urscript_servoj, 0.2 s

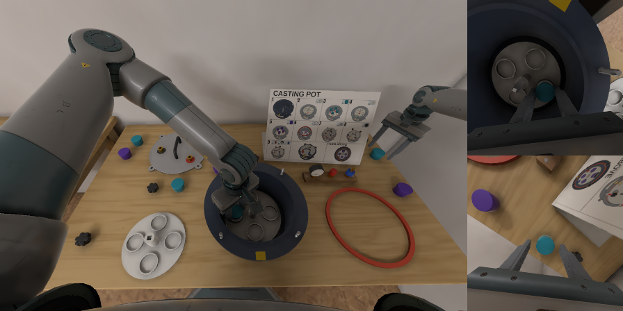R joints 96 55 -121 54 -71 70 -125, 661 -638 43, 0 0 -100, 87 49 0, 76. L joints 101 8 -117 131 -99 64 -17, 364 -1 50, 0 0 -100, -65 76 0, 48. Torso joints 642. Base. Camera 134 -1 604, 65 2 -76, 2 -100 0
servoj([1.6690, 0.9605, -2.1200, 0.9404, -1.2387, 1.2267, -2.1809]) # right
rq_move(104) # right
servoj([1.7548, 0.1439, -2.0375, 2.2891, -1.7298, 1.1231, -0.2939]) # left
rq_move(160) # left
set_torso([0.642])
set_base([0.000, 0.000, 0.0000])

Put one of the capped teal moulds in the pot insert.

servoj([1.6406, 0.9536, -2.1176, 0.9282, -1.2334, 1.2016, -2.1860]) # right
servoj([1.7385, 0.1407, -2.0495, 2.2856, -1.7539, 1.1214, -0.2842]) # left
rq_move(180) # left
set_base([0.000, 0.000, -0.0002])
